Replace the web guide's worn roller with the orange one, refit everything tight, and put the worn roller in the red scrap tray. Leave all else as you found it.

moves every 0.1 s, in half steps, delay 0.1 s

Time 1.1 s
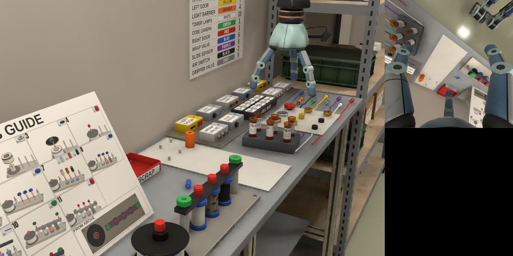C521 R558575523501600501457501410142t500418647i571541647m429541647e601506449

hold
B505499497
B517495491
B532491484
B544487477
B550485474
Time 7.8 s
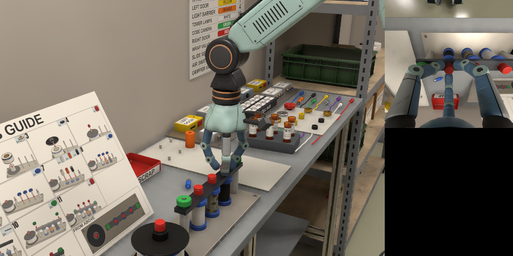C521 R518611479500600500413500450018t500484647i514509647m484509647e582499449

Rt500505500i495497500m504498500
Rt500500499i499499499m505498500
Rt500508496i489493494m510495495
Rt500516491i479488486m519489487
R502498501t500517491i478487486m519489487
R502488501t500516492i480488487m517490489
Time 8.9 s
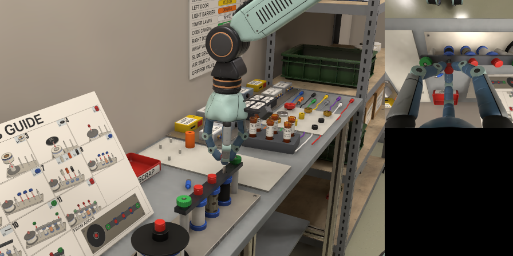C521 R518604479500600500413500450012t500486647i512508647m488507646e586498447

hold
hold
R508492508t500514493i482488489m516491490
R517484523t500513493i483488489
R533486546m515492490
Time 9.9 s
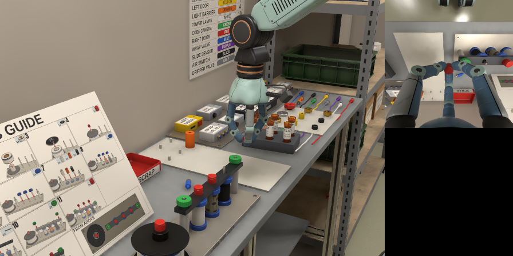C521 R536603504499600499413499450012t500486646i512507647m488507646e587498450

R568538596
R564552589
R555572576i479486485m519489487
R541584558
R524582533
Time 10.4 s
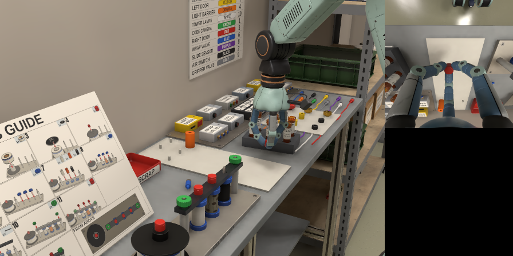C521 R551619526500600499413499450012t500486646i512507647m488507646e582504466

R512570516
R505552505
R500532500
R501516498t500515493i482487488m516491491
R500506500t500512494i485489490m513493493
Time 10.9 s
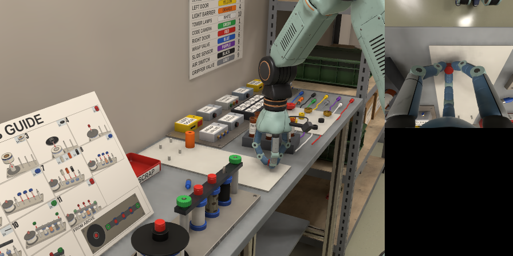C521 R552631528500600500413500450012t500486646i512507647m488507646e579508473

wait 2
Rt500510495i488492493m510494494
Rt500503499i496497498m503498499
Rt500499500i501500500m499500500
Rt500497500i503501500m497502500
Rt500495500i504502500m496502500
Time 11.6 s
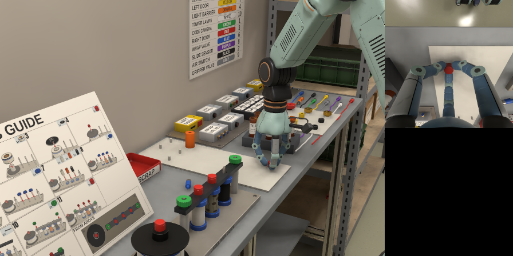C521 R552631528500600500413500450016t500484647i514508647m486508646e578508473

Rt500491499i509505499m491505500
Ri507504499m494504500
Rt500496500i504503500
R500496500
R500484500
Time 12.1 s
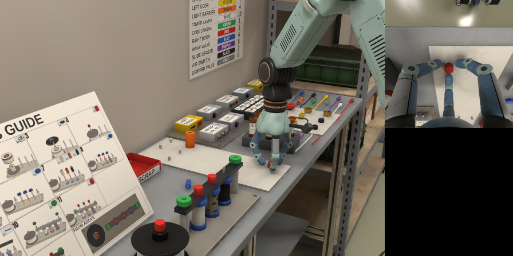C521 R552631528500600500413500450033t500475646i521512646m479512646e578508473

R499468498
R496444493
R489426485
R478414467
R462414447
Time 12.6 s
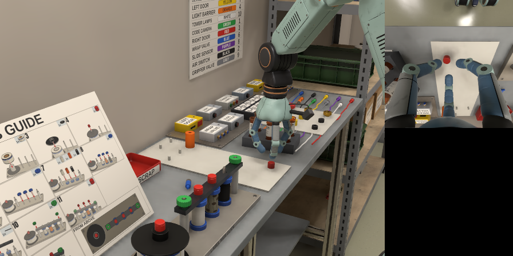C521 R551620527500600500413500450033t500475647i522512647m479512646e582504466

R450428429
R441448416
R435468407
R433482402
R431492399
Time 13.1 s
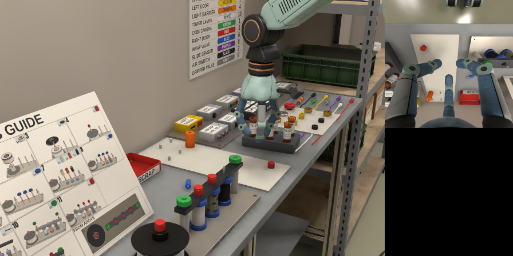C521 R536602504500600501413501451033t500475647i522512647m479512646e588497448

R431498399
R431502399
R433502402
R437502409
R448504422
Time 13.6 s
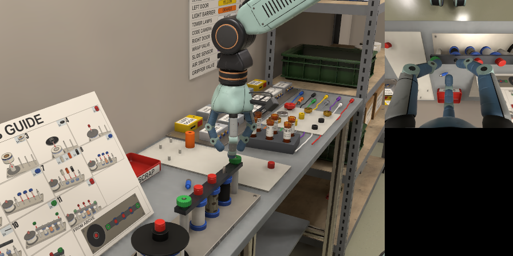C521 R518601477500600502413501450033t500475647i521512647m479512646e587497446

R463508445496500499500
R476512467
R488510482
hold
hold
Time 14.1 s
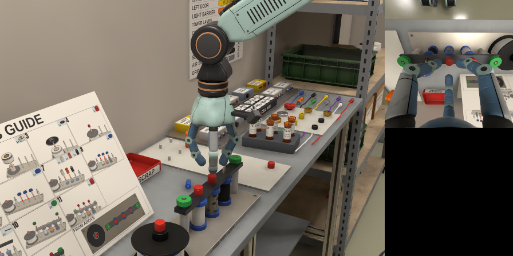C521 R511603466501600500413501451033t500475647i522512647m479512646e583498446

hold
R498518501
R498534501
R499536502
R500530500
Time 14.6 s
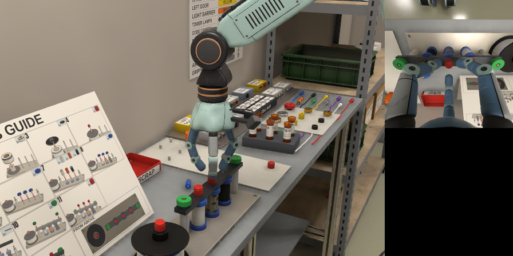C521 R510607467501600500413500450033t500475647i521512647m479512646e580499447

R500518500
R500506500
hold
Rt500505500i495497500m503498501
hold
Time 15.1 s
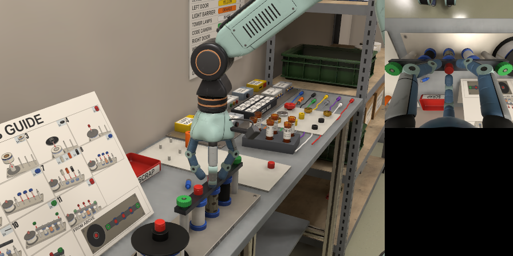C521 R511611467500600500413500450033t500475647i521512647m479512646e579500447

Rt500505500i495497500m504498500
Rt500505500i495497500m505497500
Rt500505500i495497500m505497500
Rt500505500i495497500m505497500
Rt500505500i495497500m505497500
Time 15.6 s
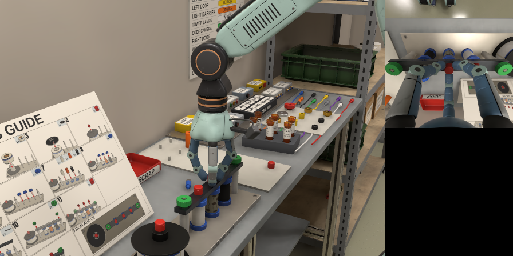C521 R511611467500600500413500450016t500484647i514508647m486508647e579500447

Rt500501499i498499499m502499499
Rt500508496i488493493m511493494
Rt500516491i479487485m520488486
R500498500t500522487i473484479m526485480
R500488500t500519489i476486483m523487484
R500476500t500516492i480488487m519489488
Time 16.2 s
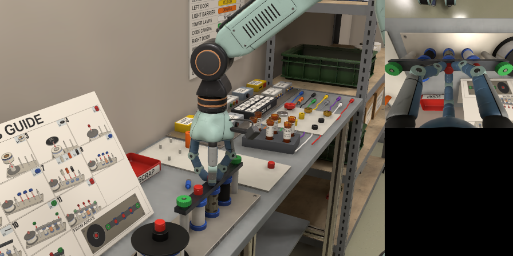C521 R510610467501600500413500450012t500486646i512507646m488507646e580500447

R500468500t500514493i481488488m518490490
R500470500
R500480500m518490489
hold
hold
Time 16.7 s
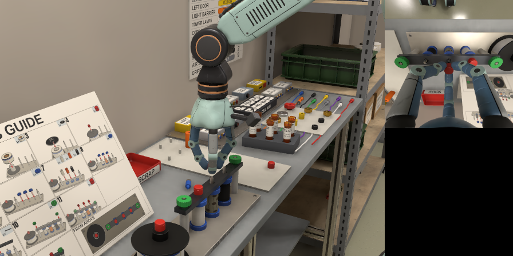C521 R510604467500600500413500450012t500486646i512507647m488507646e582499446

hold
R503492511t500514493i482489489m517491489
R510484525t500513493i483489489m517491490
R518486550m516491490
R526494573t500513494i484489490m515492491
R533500593
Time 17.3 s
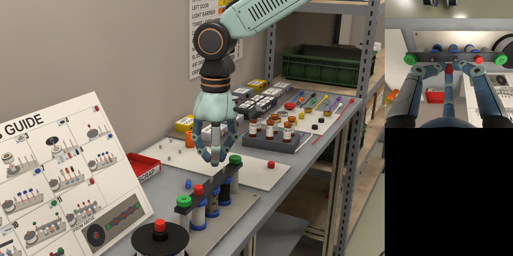C521 R513601473500600500413500450012t500486646i512507647m488507646e584498447

R538502607502500501500t500514493i482489489m517491490
R540504610t500516492i480488487m519490488
R541510612502500501500t500517490i478487485m521488486
R539518611
R540526610t500517491m520488487
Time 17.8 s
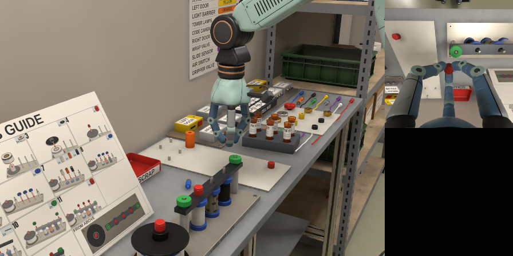C521 R524603504500600499413499450012t500486646i512507647m488507646e581501455

R537540603i479486485
R536554598
R528572582
R522584559
R512578534
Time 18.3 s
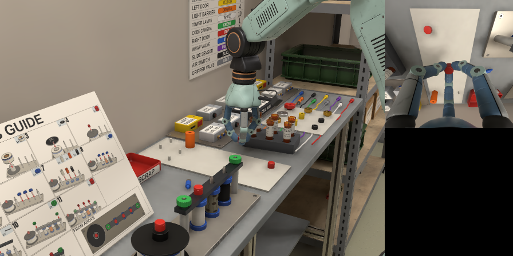C521 R533617529500600499413500450012t500486646i512507647m488507646e574509472

R507568514
R503550503
R500532500
R500514500t500512495i485490491m514493492
R500504500
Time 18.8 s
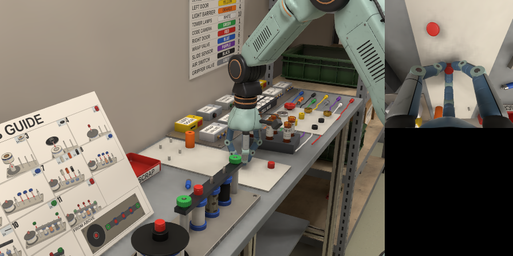C521 R534631532500600499413500450012t500486646i512507647m488507646e571513477

Rt500512494
Rm514492492
Rt500509495i488492493m511494494
Rt500503499i496497498m504498498
Rt500499500i501501500m499501500
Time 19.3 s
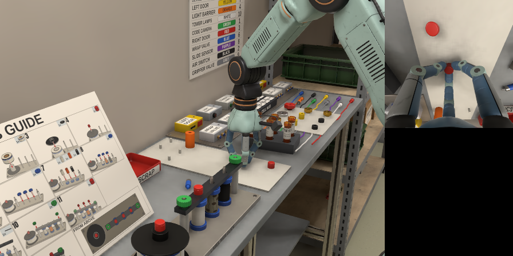C521 R534631532500600500413500450013t500485647i513507647m488507646e571513477

Rt500497500i502502500m497502500
Rt500495500i504502500m496502500
Rt500490500i508505500m491505500
Rt500493500i507504500m493503500
Ri504503500m496502500
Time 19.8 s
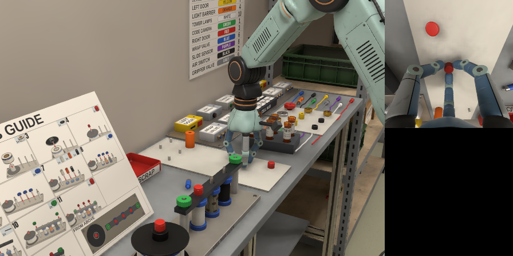C521 R534631532500600500413500450028t500477647i519511647m481511647e571513477

hold
hold
R500498500
R500486500
R498468499
R498448493
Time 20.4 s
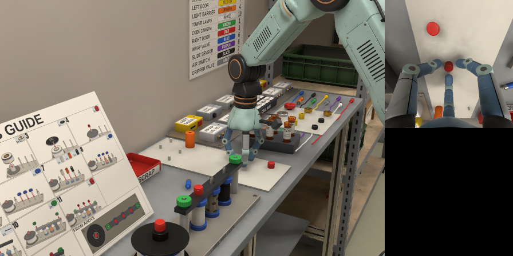C521 R534628532500600500413500450033t500475647i521512647m479512646e572512476

R494430484
R484418465
R475414444
R469430422
R464448408
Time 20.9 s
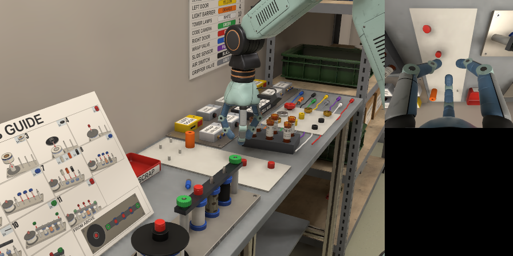C521 R530609522500600501413500451033t500475647i521512647m479512646e577505465

R460464399
R457476394
R456488391
R456494391
R456498391
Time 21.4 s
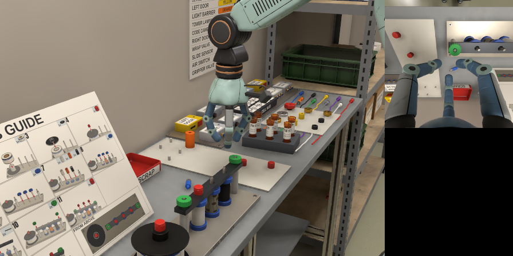C521 R518601491500600501413501451033t500475647i521512647m479512646e583499450

R456502391
R456502391
R458502392
R461502403
R467504419498500499500
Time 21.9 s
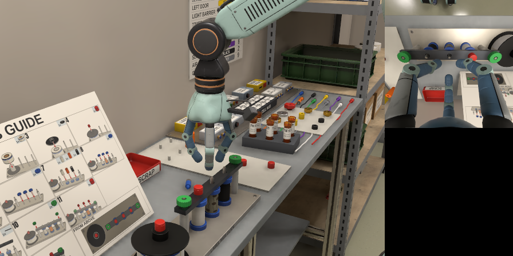C521 R507601463500600501413501451033t500475647i521512647m479512646e582499446

R476508442
R484512465
R494510484
R499504496
hold
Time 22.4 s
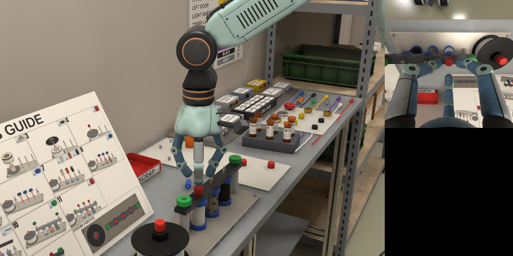C521 R503603454500600501413500451033t500475647i521512647m479512646e579499445

hold
R498516501
R498532501
R500536500
R500530500
R500518500
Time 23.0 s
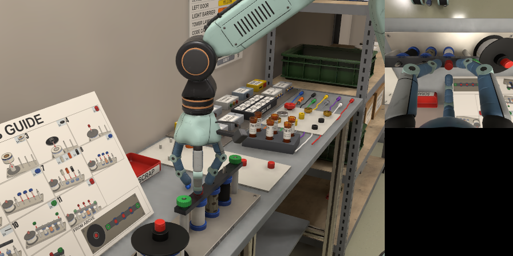C521 R503609454500600500413500450033t500475647i521512647m479512646e575501446

hold
hold
Rt500505500i495497500m504498500
hold
Rt500505500i495497499m504498500
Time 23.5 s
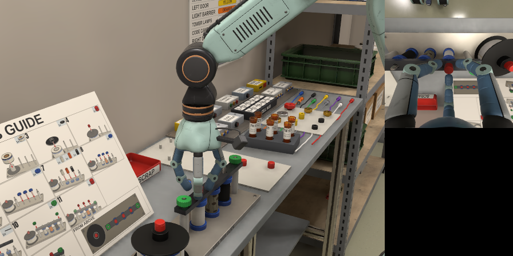C521 R503610454500600500413500450029t500478647i519511647m481511647e575501446

Rt500505500i494497499m504498500
Rt500505500i495497500m504498500
Rt500505500m504497500
Rt500505500m504497500
Rt500500499i500500499m504497500
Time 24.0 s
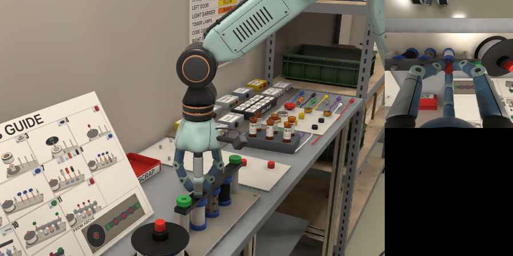C521 R503610454500600500413500450016t500484647i514508647m486508647e575501446

Rt500506497i492495496m506497497
Rt500514493i482489490m516491490
Rt500517491i479488487m519489487
Rt500516492m518490488
R500498500
R500488500t500516492i480488487m518489488
R500476500t500516491
R502468501t500518490i479486485m520488486
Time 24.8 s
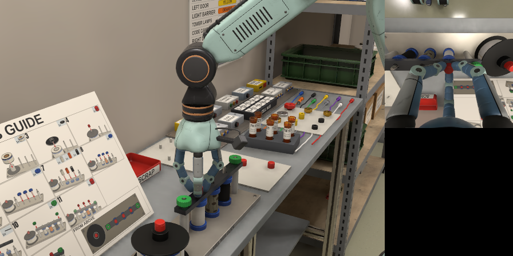C521 R503610454500600500413500450012t500486646i512508647m488507646e575501446

R500468500
R500480500i478485484m521487485
R500494500t500519490
Ri477485484
Rt500519489i477485483m522486484
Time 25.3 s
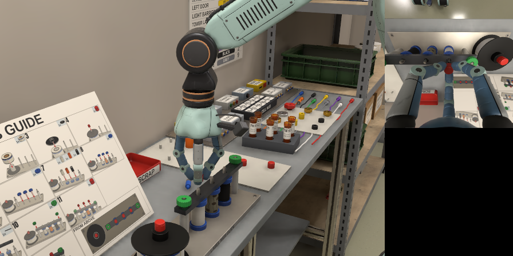C521 R503604454500600500413500450012t500486646i511507646m488507646e578500445

R499498502
R501490513i478485484m521487485
R503484530
R503488559t500518490i479485485
R505496584m520487486
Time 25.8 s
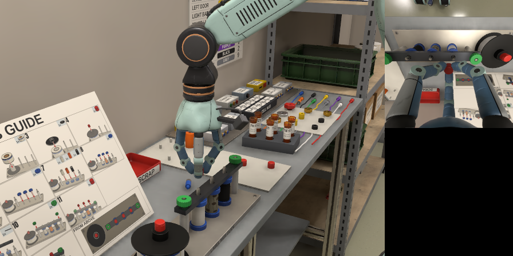C521 R503601459500600500413500450012t500486646i511507646m488507646e579499446

R508500605
R508500620500500500500i480485486
R509502624
R508508626
R509514624t500517491m519488487
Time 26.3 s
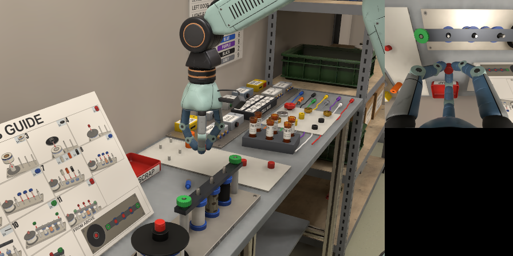C521 R505601489500600499413500451012t500486646i512507646m488507646e575502452

R509522624
R508536620
R509552610i480486486
R508572595
R505586576
